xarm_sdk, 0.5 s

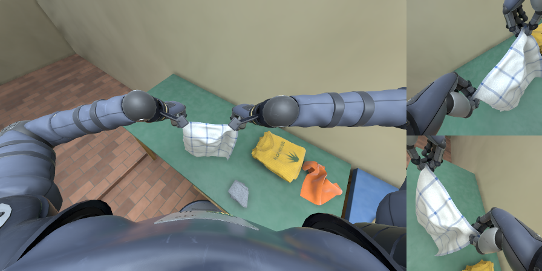R 430 -109 1098, 0 0 -100, 93 37 0, 0, tips 15 44 122, 22 55 125, 4 54 124, -12 51 122, -28 52 109. L 430 111 1099, 0 0 -100, -93 37 0, 0, tips 15 -46 122, 21 -57 125, 4 -55 124, -13 -53 122, -28 -55 109. Base. Head 3 58. Camera 119 3 1529, 53 3 -85, 5 -100 0
right.set_servo_cartesian([430.4, -108.9, 1097.8, 180.0, 0.1, 112.0])
right.set_gripper_position(0)
right.move_thumb(15.0, 44.4, 121.6)
right.move_index(21.7, 55.3, 125.0)
right.move_middle(3.7, 54.3, 124.3)
right.move_ring(-12.4, 50.6, 121.8)
right.move_little(-27.9, 52.5, 109.2)
left.set_servo_cartesian([429.9, 111.0, 1098.8, -179.8, -0.1, -111.8])
left.set_gripper_position(0)
left.move_thumb(15.2, -45.8, 121.6)
left.move_index(20.6, -57.4, 124.7)
left.move_middle(3.9, -54.8, 124.0)
left.move_ring(-12.6, -53.0, 121.9)
left.move_little(-27.8, -54.8, 108.9)
base.move(0.0, 0.0, 0.0)
head.move(3.0, 58.1)

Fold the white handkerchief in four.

right.set_servo_cartesian([400.9, -109.1, 1081.4, 180.1, 0.0, 112.0])
right.move_thumb(16.6, 50.5, 119.7)
right.move_index(20.8, 48.2, 122.2)
right.move_middle(3.8, 52.8, 123.7)
right.move_ring(-12.4, 50.5, 121.8)
right.move_little(-27.9, 52.4, 109.2)
left.set_servo_cartesian([400.1, 112.1, 1081.8, -180.0, -0.1, -111.8])
left.move_thumb(16.4, -51.3, 119.3)
left.move_index(20.2, -51.3, 122.6)
left.move_middle(4.0, -54.8, 124.0)
left.move_ring(-12.6, -52.9, 121.9)
left.move_little(-27.7, -55.3, 109.0)
head.move(2.8, 58.1)
